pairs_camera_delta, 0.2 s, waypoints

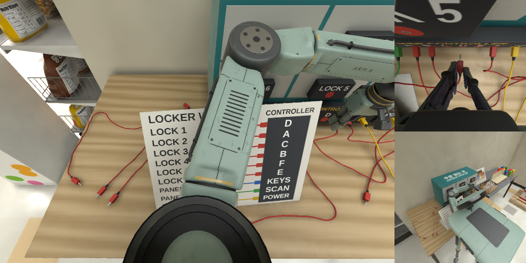R 462 -28 597, 1 42 91, 100 0 -1, 12. Base. Head 0 53. Camera 562, 0 -60 -80

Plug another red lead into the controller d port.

position x=+6 y=+9 z=+21 rotation rx=+2.0 ry=-1.3 rz=-0.9 grip=-12 | base forward=+0 left=+0 turn_left=+0.0
